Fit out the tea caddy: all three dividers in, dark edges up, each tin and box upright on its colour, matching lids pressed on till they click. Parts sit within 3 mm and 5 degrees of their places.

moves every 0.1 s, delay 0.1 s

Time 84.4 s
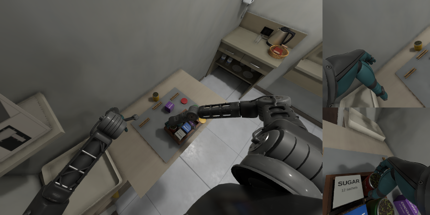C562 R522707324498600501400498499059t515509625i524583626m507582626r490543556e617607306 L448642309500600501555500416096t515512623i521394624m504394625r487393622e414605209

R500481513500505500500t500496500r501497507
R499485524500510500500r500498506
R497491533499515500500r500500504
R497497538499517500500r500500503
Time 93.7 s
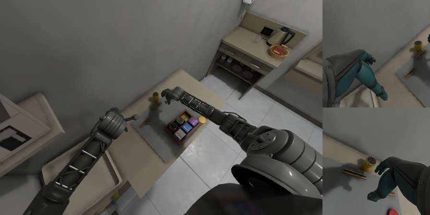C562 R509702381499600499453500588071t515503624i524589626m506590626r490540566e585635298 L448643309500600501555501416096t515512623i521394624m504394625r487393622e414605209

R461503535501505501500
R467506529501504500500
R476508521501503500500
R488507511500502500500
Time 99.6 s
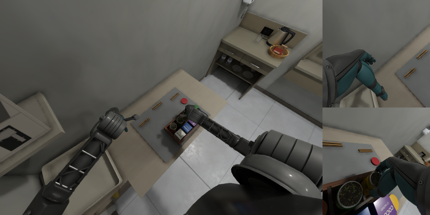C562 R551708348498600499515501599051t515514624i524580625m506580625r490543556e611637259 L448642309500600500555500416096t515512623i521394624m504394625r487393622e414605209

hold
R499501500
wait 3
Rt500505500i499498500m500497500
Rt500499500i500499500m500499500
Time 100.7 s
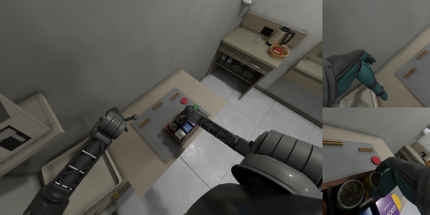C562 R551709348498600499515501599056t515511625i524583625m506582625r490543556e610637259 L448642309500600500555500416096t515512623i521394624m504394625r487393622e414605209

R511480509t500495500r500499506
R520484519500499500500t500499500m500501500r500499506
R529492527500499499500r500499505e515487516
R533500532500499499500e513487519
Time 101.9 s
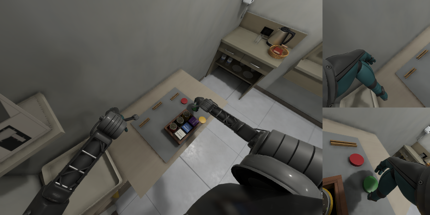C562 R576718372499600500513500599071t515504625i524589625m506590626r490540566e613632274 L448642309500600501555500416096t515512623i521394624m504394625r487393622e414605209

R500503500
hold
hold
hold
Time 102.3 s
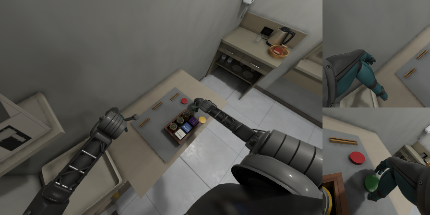C562 R576720372499600500513500599071t515504625i524589625m506590626r490540566e612633274 L448642309500600501555500416096t515512623i521394624m504394625r487393622e414605209

hold
R500506500
R500511501
R499512500
R500510500
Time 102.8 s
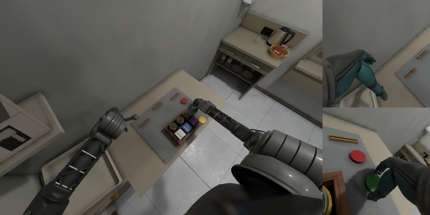C562 R576723372499600500513500599071t515504625i524589625m506590626r490540566e611634274 L448642309500600500555500416096t515512623i521394624m504394625r487393622e414605209

R500506500501499500500
hold
hold
Rt500505500i500494500m500494500
Rt500511500i500488500m500488500
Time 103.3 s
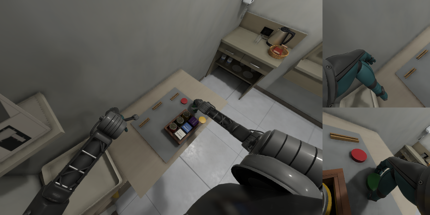C561 R576725372499600501512499599071t515504625i524589625m506589625r490540566e609635274 L448642309500600501555500416096t515512623i521394624m504394625r487393622e414605209

hold
Rt500509500i500495500m500495500
Rt501500500i499500500
Rt501505500i499498500m500498500r500500499
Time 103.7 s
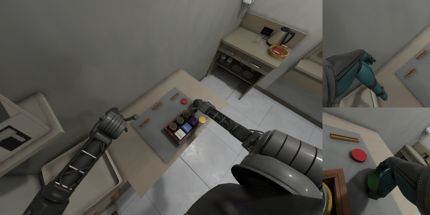C561 R576725372499600501512499599056t515509625i524579625m506580626r490540566e609635274 L448642309500600501555500416096t515512623i521394624m504394625r487393622e414605209

Rt501509500i499496500m500496499r500500497
hold
R500500499t501510499i500495499m500495499r500500497
R500492499r500500497
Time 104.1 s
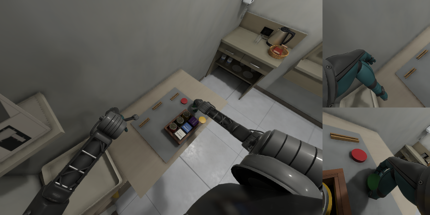C561 R576725372499600501512499599055t515509625i523579626m506580625r490541563e609635274 L448642309500600501555500416096t515512623i521394624m504394625r487393622e414605209

R499481499
R495468496500501500500t500509500r500500497
R490459490e518489492
R481459481m500495499r500501497e516491489
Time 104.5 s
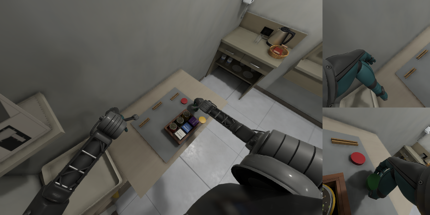C561 R575717371499600501513499599054t515510624i524578625m506580625r490541560e613633272 L448642309500600501555500416096t515512623i521394624m504394625r487393622e414605209

R474464475
R467473469499501500500
R464480466r500501499
R462485465500501500500e490509484
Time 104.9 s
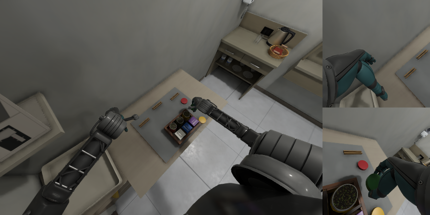C562 R564701360500600501513499599054t515510625i524578625m506579625r490542557e617631266 L448642309500600500555500416096t515512623i521394624m504394625r487393622e414605209

R461490464500501500500e488510486
R460495464499501500500e484512486
R462499466499501500500e482513486
R471506474e484511489
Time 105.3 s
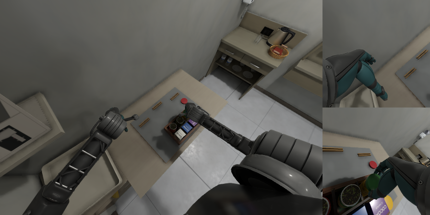C562 R547697345500600500515500599054t515510625i524578625m506579625r490542556e611636259 L448642309500600500555500416096t515512623i521394624m504394625r487393622e414605209

R481513482e488508492
R490511491500501501500e493504496
R496506496e497502498
R499502499e499501499
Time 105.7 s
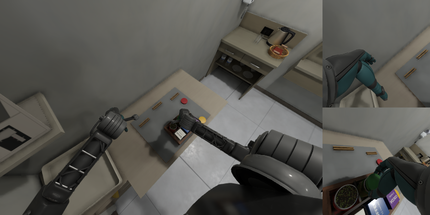C562 R538701336500600500516500599054t515510625i524578625m506579625r490542556e606640255 L448642308500600500555500416096t515512623i521394624m504394625r487393622e414605209

hold
hold
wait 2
Rt499509499i500496500r500501499
hold
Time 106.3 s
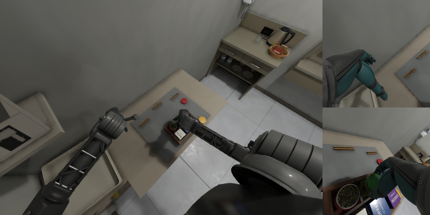C562 R538701336499600500516500599054t515510625i524578625m506579625r490542556e606640255 L448642309500600501555500416096t515512623i521394624m504394625r487393622e414605209

R499502500500500499500
R499503501
R499505501
R500507500
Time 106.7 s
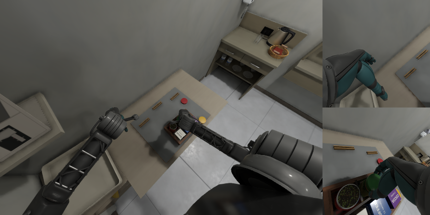C562 R537702336500600500516500599054t514510624i524578625m506579625r490543555e605640255 L448642309500600501555500416096t515512623i521394624m504394625r487393622e414605209

R499506500
R499504500
R500503501
hold
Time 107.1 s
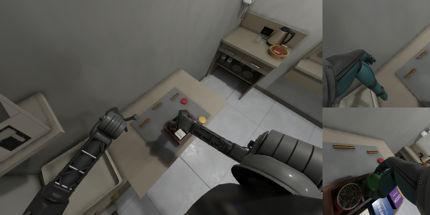C562 R537704336500600500516500599054t514510624i524578625m506579625r490543555e604641255 L448642309500600501555500416096t515512623i521394624m504394625r487393622e414605209

R500500500t501509500
hold
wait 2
Rt501507500i500497500m500497500
R500499500t500502500i500499500m500499500
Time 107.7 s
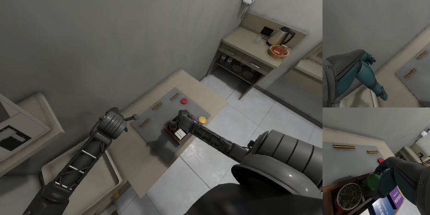C562 R537705336500600500516500599054t514510624i524578625m506579625r490543555e604641255 L448642309500600501555500416096t515512623i521394624m504394625r487393622e414605209

Rt500499500i500501500m500501500
R500498500t500497500i500503500m500503500
R500494500t500495500i500505500m500505500
R503489500t500493500i500511500m500509500r500498504
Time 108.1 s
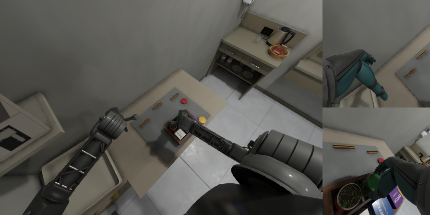C562 R537704336500600500516500599059t514507624i524581625m506582625r490543555e604641255 L448642309500600501555500416096t515512623i521394624m504394625r487393622e414605209

R516487503t501497500i500508500m500507500r500497506
R531487505500499500500r500497507
R544493506r500499506
R550500507500499500500r500500504e534474495
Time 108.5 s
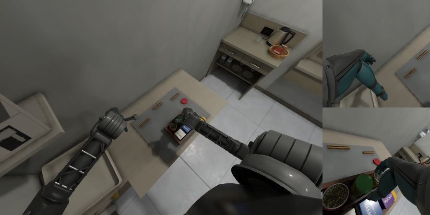C561 R546699338500600500515500599071t515503624i524589626m506590625r490540562e610637254 L448642309500600501555500416096t515512623i521394624m504394625r487393622e414605209

R553505507500499500500
R553507508500499500500r500500501
R552511508500499500500r500500501
R549515508501499500500
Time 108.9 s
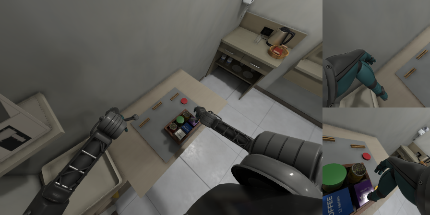C561 R569701341500600500514500599071t515503624i524589626m506590625r490540565e623626251 L448642309500600501555500416096t515512623i521394624m504394625r487393622e414605209

R543525507501499500500e511488499
R534534504
R519534503
R505530501500500500500
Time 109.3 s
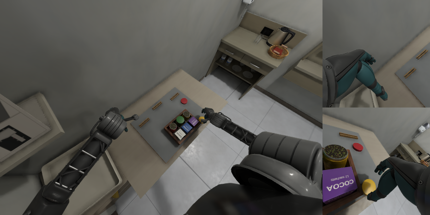C561 R587712343500600501513499599071t515503624i524589625m506590625r490540566e628621251 L448642309500600501555500416096t515512623i521394624m504394625r487393622e414605209

R499519500
R499509500
hold
R500500500
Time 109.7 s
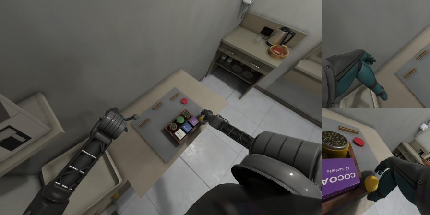C562 R587720344500600501513499599071t515503624i524589625m506590625r490540566e625625251 L448642309500600501555500416096t515512623i521394624m504394625r487393622e414605209

hold
hold
R500500500
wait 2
R500507500
R500514500
R500514500
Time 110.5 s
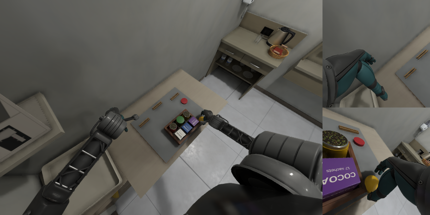C562 R587721344500600501513499599071t515503624i524589625m506590625r490540566e624626251 L448642309500600501555500416096t515512623i521394624m504394625r487393622e414605209

R500510500
hold
R500502499
hold
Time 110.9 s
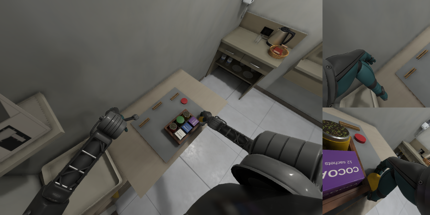C561 R587725344500600501513499599071t515503624i524589625m506590625r490540566e622628251 L448642309500600501555500416096t515512623i521394624m504394625r487393622e414605209

hold
Rt500512500i499488500m500488500
hold
Rt500510500i500495500m500489500
Rt500502500m500502500r500500499
